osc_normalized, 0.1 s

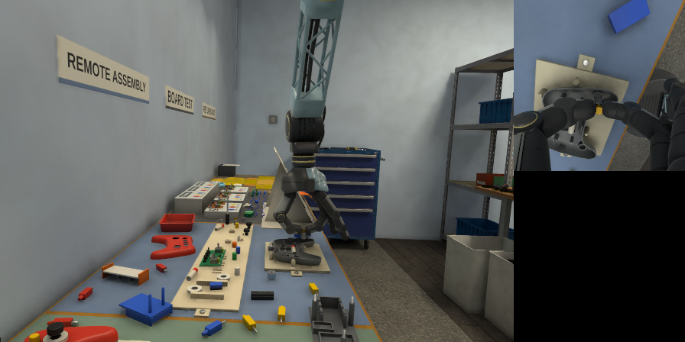R 429 -445 846, -5 0 -100, -99 9 5, 6, tips 0 -16 157, 30 95 176, 0 13 159, -30 101 174. Camera 775 347 1103, -26 -96 -11, -97 26 3

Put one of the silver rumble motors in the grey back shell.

[0.000, 0.002, -0.012, 0.000, 0.000, 0.000, 1.00, 0.000, 0.000, 0.000, 0.000, 0.000, 0.000, 0.000, 0.000, 0.000, 0.000, 0.000, 0.000]
